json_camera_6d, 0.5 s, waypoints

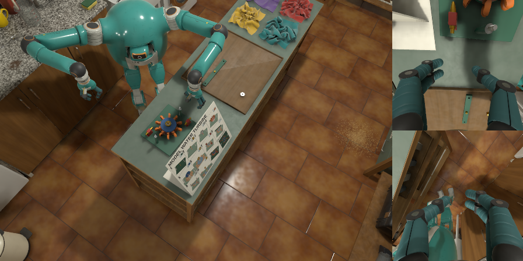R -563 -188 1555, -2 43 90, -99 8 -6, 28, tips 0 -23 145, 12 22 147, -12 22 147. L -9 -160 1613, -1 44 90, -82 -52 25, 54, tips 0 36 146, 12 -35 147, -12 -35 147. Base. Camera 1520, 2 -42 -91
{"right": {"position": [-0.563, -0.188, 1.555], "rotation": [0.099, 0.900, -0.425, -0.995, 0.082, -0.059], "gripper": 0.028, "thumb": [0.000, -0.023, 0.145], "index": [0.012, 0.022, 0.147], "middle": [-0.012, 0.022, 0.147]}, "left": {"position": [-0.009, -0.160, 1.613], "rotation": [-0.575, 0.733, -0.363, -0.818, -0.519, 0.249], "gripper": 0.054, "thumb": [0.000, 0.036, 0.146], "index": [0.012, -0.035, 0.147], "middle": [-0.012, -0.035, 0.147]}, "base": [0.000, 0.000, 0.000]}

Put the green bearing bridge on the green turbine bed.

{"right": {"position": [-0.564, -0.188, 1.555], "rotation": [0.099, 0.900, -0.425, -0.995, 0.082, -0.060], "gripper": 0.029, "thumb": [0.000, -0.023, 0.145], "index": [0.012, 0.023, 0.147], "middle": [-0.012, 0.022, 0.147]}, "left": {"position": [0.068, -0.305, 1.710], "rotation": [-0.576, 0.737, -0.355, -0.818, -0.525, 0.235], "gripper": 0.054, "thumb": [0.000, 0.036, 0.146], "index": [0.012, -0.035, 0.147], "middle": [-0.012, -0.035, 0.147]}, "base": [0.000, 0.000, 0.000]}
